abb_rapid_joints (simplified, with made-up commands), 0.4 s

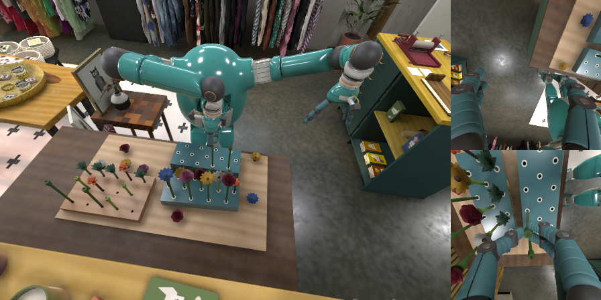R joints 141 47 -93 96 -57 84 87, 433 -15 223, 1 -1 -100, -97 23 -1, 3, tips 0 -10 145, 12 10 146, -12 11 146. L joints 136 94 -84 91 -66 115 -60, 426 395 324, 0 0 -100, 0 -100 0, 126, tips 0 75 145, 12 -74 147, -12 -74 147. Torso joints 432. Base. Camera 933 -30 823, -61 8 -79, 7 100 5
T_ROB_R: MoveAbsJ [141.2,46.8,-93.2,96.3,-56.6,84.4,87.3], v10, fine, tool0;
T_ROB_R: g_MoveTo 3.3;
T_ROB_R: Set_thumb [0.0,-9.9,145.4];
T_ROB_R: Set_index [11.5,9.5,146.3];
T_ROB_R: Set_middle [-11.5,11.4,146.4];
T_ROB_L: MoveAbsJ [136.4,94.3,-84.2,91.0,-65.9,115.2,-59.7], v10, fine, tool0;
T_ROB_L: g_MoveTo 126.1;
T_ROB_L: Set_thumb [0.0,75.1,145.4];
T_ROB_L: Set_index [11.5,-74.1,146.5];
T_ROB_L: Set_middle [-11.5,-74.1,146.5];
Set_torso [431.8];
Set_base [0.0,0.0,0.0];

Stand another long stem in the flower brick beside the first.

T_ROB_R: MoveAbsJ [139.4,46.6,-93.8,98.5,-58.2,81.7,88.7], v60, fine, tool0;
T_ROB_R: g_MoveTo 19.2;
T_ROB_R: Set_thumb [0.0,-19.5,145.4];
T_ROB_R: Set_index [11.5,18.5,146.4];
T_ROB_R: Set_middle [-11.5,18.4,146.6];
Set_base [0.0,-0.1,0.0];
